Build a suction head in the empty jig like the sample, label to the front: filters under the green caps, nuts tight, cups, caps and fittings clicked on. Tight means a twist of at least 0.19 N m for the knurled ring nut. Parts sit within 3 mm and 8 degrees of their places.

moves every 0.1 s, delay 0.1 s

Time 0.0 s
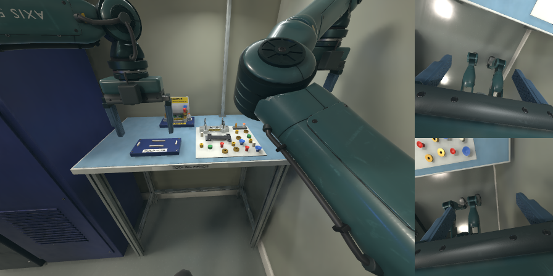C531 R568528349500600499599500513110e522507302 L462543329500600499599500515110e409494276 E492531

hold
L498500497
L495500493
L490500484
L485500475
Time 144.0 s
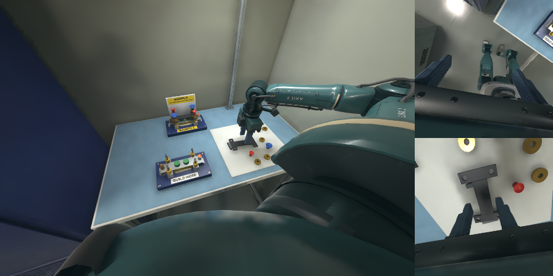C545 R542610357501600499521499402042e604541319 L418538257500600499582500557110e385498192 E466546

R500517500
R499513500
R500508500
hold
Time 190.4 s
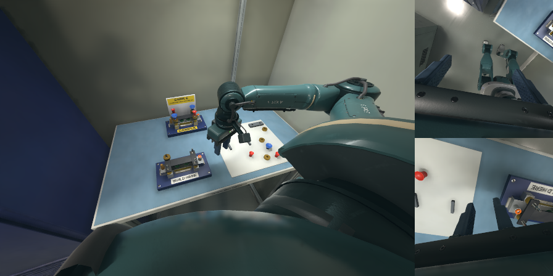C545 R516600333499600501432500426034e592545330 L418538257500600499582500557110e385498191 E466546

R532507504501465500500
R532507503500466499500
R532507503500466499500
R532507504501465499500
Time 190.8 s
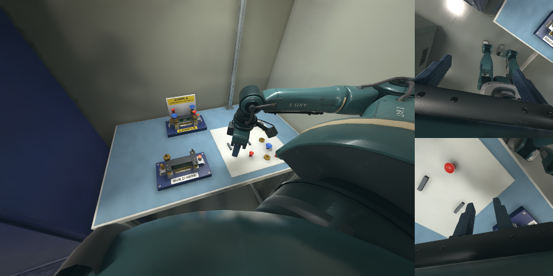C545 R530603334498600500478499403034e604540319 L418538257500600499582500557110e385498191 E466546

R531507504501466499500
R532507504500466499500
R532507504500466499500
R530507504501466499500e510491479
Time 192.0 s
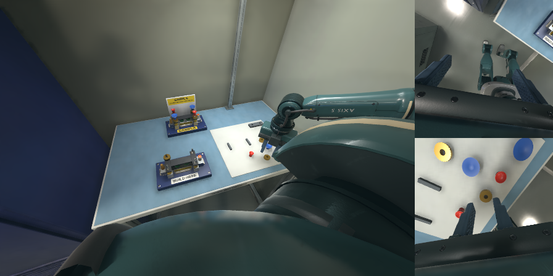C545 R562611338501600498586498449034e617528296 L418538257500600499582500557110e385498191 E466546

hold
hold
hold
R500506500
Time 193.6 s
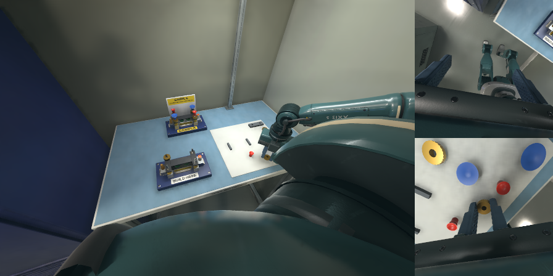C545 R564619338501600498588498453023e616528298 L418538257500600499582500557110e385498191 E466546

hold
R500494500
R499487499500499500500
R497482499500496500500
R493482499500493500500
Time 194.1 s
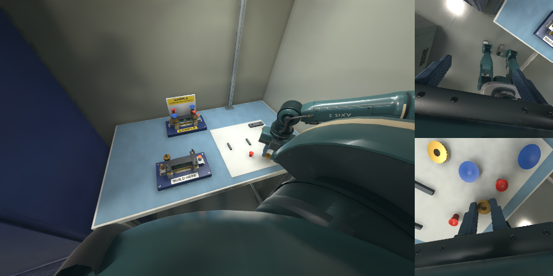C545 R563615338501600498589498454022e617528297 L418538257500600499582500557110e385498191 E466546

R487487498500488500500
R480492496500482500500
R470493493500476500500
R462491492500471500500
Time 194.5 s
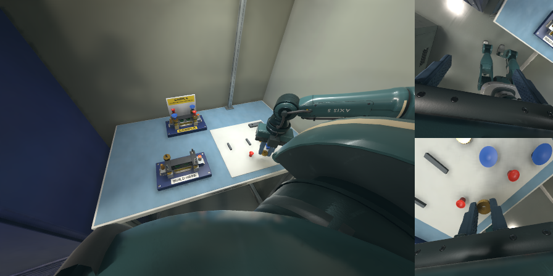C545 R556610336501600499597499475022e616528298 L418538257500600499582500557110e385498191 E466546

R458490491500469500500
R457489491499468500500
R457489491499468500500
R456489491500468500500
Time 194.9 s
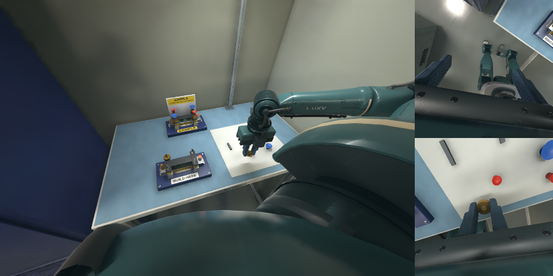C545 R538605333502600499597499523022e610535311 L418538257500600499582500557110e385498191 E466546

R457488491500468500500
R457488490500468500500
R457489491500468500500e458514534
R457489491500467500500
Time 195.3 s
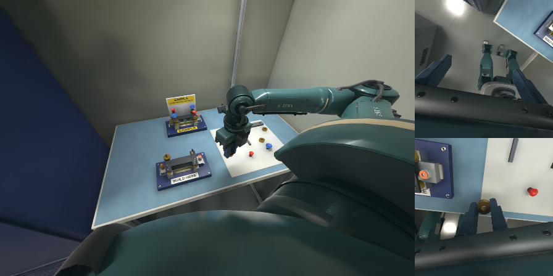C545 R519600329502600499575499567022e596544327 L418538257500600499582500557110e385498191 E466546

R458488491500468500500
R459489491499468500500
R463491492500470501500
R468494493500472501500
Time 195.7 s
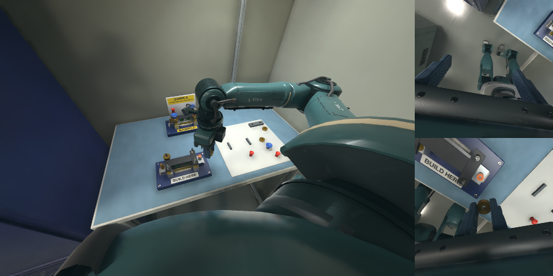C545 R501594325503600500534499594022e576548339 L418537257500600499582500557110e385498192 E466546

R474497495500476500500
R481501496500481500500
R489505497500488500500
R496506499500493501500
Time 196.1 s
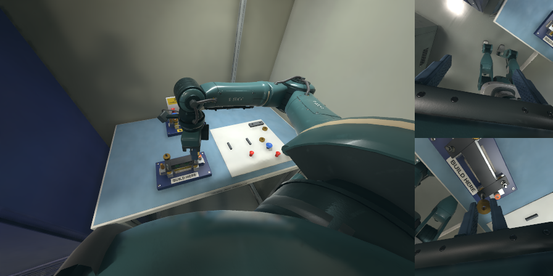C545 R491594323503600500501500600022e562549343 L418538257500600499582500557110e385498192 E466546

hold
R500501500500499500500
hold
hold
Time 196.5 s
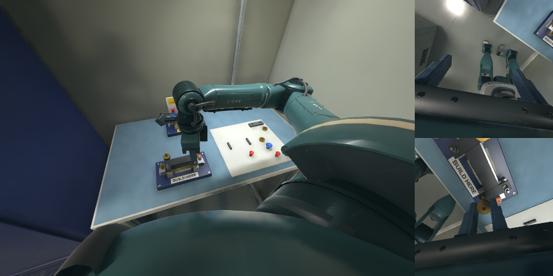C545 R490595323502600500496500600022e561550343 L418537257500600499582500557110e385498192 E466546

hold
R501502500
R500504500
R500505499
R500505500
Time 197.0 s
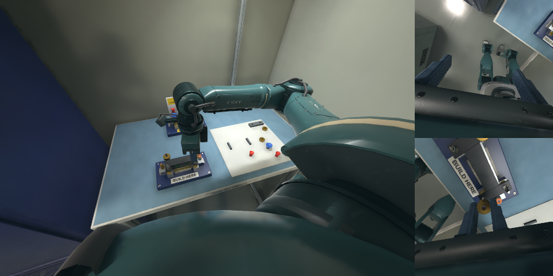C545 R490596323502600500496500600022e561550343 L418537257500600499582500557110e385498192 E466546

R500505500
R500505500
R500505500
R500505500
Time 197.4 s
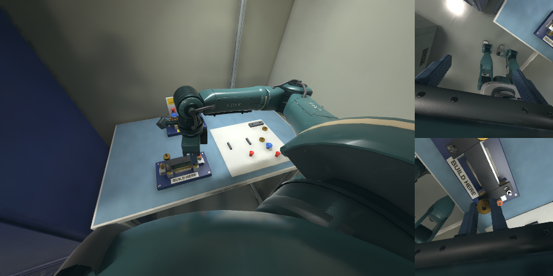C545 R490598323502600500496500600022e562551343 L418537257500600499582500557110e385498192 E466546

R500505500
R500505500
R500505500
R500504500
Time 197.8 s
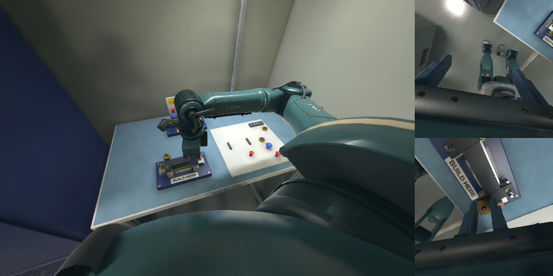C545 R490600323502600500496500600022e562552343 L418537257500600499582500557110e385498191 E466546

R500504500
R500505500
hold
hold
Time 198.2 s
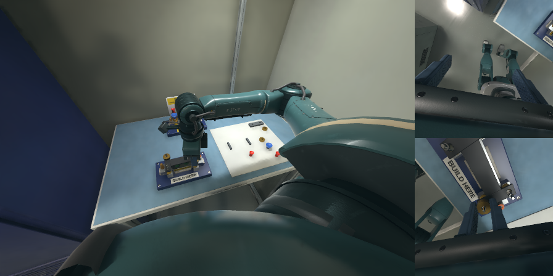C545 R490602323502600500496500600022e562553343 L418537257500600499582500557110e385498192 E466546

R500502500500525500500
R500502500500549500500
R500502500500557500500
R500502500500558500500
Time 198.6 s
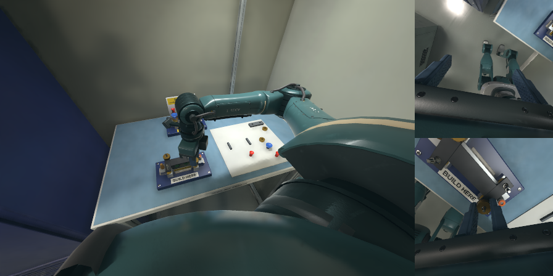C545 R490602323502600500532499595022e562554343 L418538257500600499582500557110e385498192 E466546

R500502500500558500500
R500502500500558500500
R500502500500558500500
R500502499500558500500e499502499
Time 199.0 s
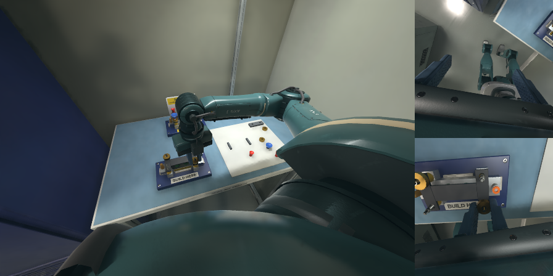C545 R491602323502600500594498535022e562556342 L418537257500600499582500557110e385498192 E466546

R500502499500558500500
R500502499500558500500
R499502500500558500500
R499502500500559500500
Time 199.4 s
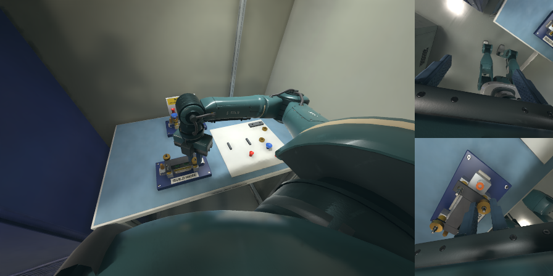C545 R491602323502600500587499451022e562558342 L418538257500600499582500557110e385498192 E466546

R499502500500559500500
R499502500500558500500
R499502500500559500500
R499502500500559500500
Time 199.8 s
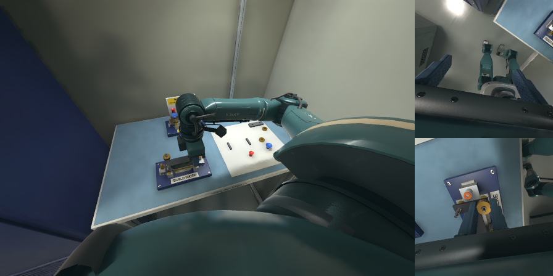C545 R491602323502600500517500402022e562561341 L418538257500600499582500557110e385498192 E466546

R499502500500559500500e499499500
R499502500500558500500e500495501
R499502500500559500500
R499502501500559500500
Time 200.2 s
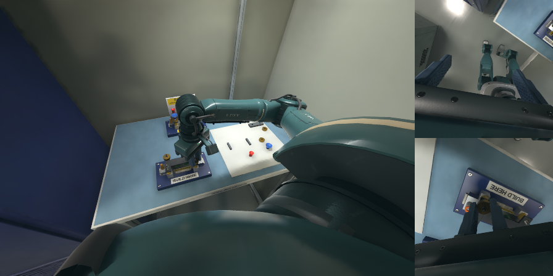C545 R491603323502600500435501424022e562561341 L418538257500600499582500557110e385498192 E466546

R499502501501559500500e499499501
R499502501501558500500
R499502501500559500500e500501500
R500502501500558500500
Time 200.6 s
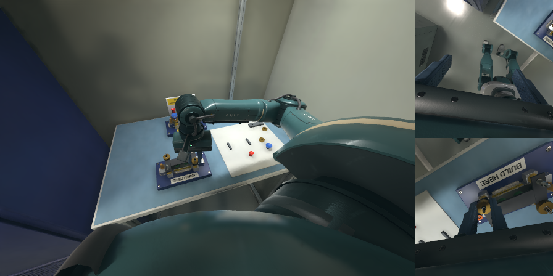C545 R491603323502600500400502503022e561562341 L418538257500600499582500557110e385498192 E466546

R500502501500559500500
R500502501500555500500
R500502501500534500500
R500502501500512500500
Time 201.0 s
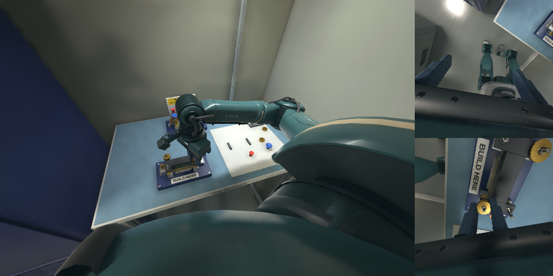C545 R490603323502600500437501577022e561564340 L418538257500600499582500557110e385498192 E466546

hold
hold
R500501501500476500511
R500500501500451500500
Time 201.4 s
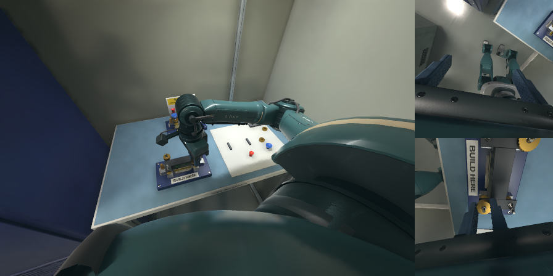C545 R490603323502600500445501583022e561564340 L418538257500600499582500557110e385498192 E466546

R500500500500442500500
R500500500500441500500
R500500500500441500500
R500500500500442500500e502490503
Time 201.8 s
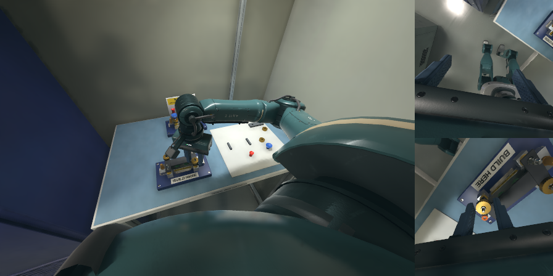C545 R490603323502600500401502517033e561562341 L418538257500600499582500557110e385498191 E466546

R500499500500442500500
R500499500500441500500
R500500500500441500500
R500500500500441500500
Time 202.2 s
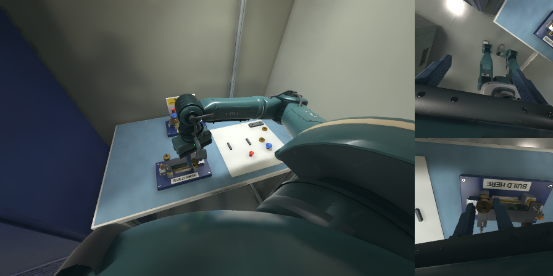C545 R491603323502600501425502434033e562558342 L418538257500600499582500557110e385498192 E466546

R500500500499441500500
R500500500499441500500
R500500500500442500500
R500500500500442500500
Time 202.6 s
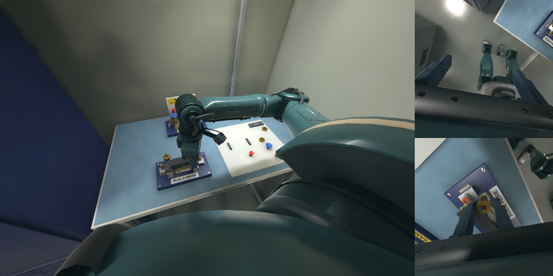C545 R491603323502600500505500400033e562556342 L418538257500600499582500557110e385498191 E466546

R500500500500442500500
R500500500500441500500
R500500500500441500500e501491502
R500500500500442500500
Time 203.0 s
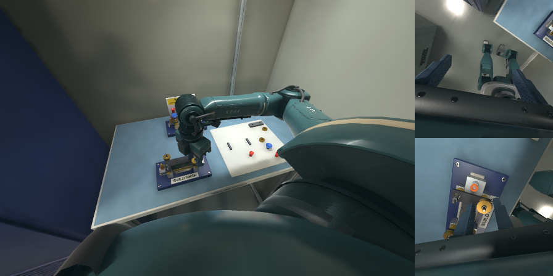C545 R490603323502600501581499442033e562555342 L418538257500600499582500557110e385498191 E466546

R500500500500441500500
R500500500500441500500
R500500500500441500500
R500500500500441499500
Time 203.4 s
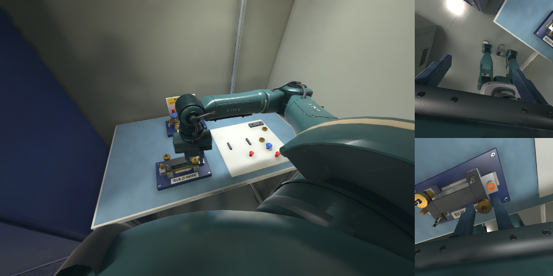C545 R491603323502600501596498527033e562552343 L418538257500600499582500557110e385498191 E466546

R499500500500441499500
R499500500500449500467
R500500500500491500500
R501500500500536500500
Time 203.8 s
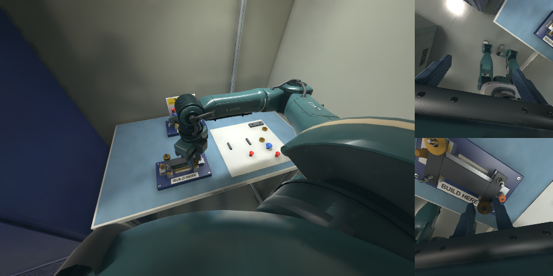C545 R490603323502600501543499590028e562551343 L418538257500600499582500557110e385498191 E466546

R500500499500555500500
R500500499500558500500e500501500
R500500499500560500500
R500500499500559500500
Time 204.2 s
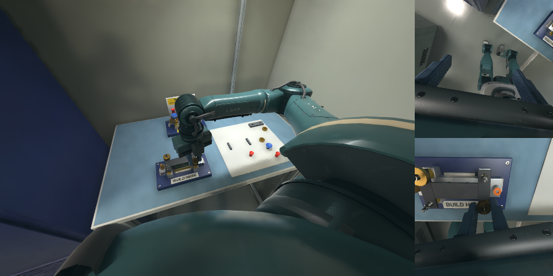C545 R490603323502600501591498542024e562552343 L418538257500600499582500557110e385498191 E466546

R499500498500559501500
R499500498500559501500
R499500499500558501500
R499500499500559501500
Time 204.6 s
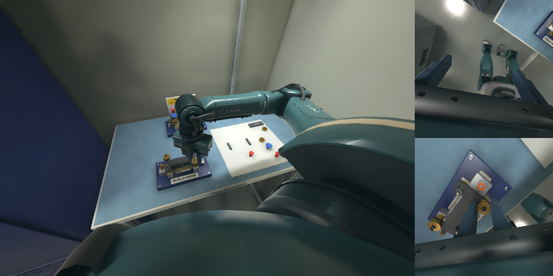C545 R491603323502600501589498455024e562554342 L418538257500600499582500557110e385498191 E466546

R498500499500560501500
R498500499500559501500
R498500499501559501500e499504499
R498500500501559501500
